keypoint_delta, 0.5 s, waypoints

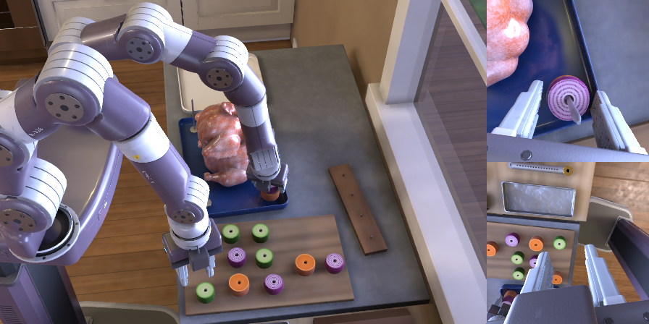R -89 1061 641, 0 100 0, -92 0 -39, 40. L 70 1328 1067, 11 93 36, 96 0 -29, 57. Base. Camera 2195, 0 76 65, 100 0 0

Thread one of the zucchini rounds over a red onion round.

R500500500 L493473470503500500503501500 B500501500
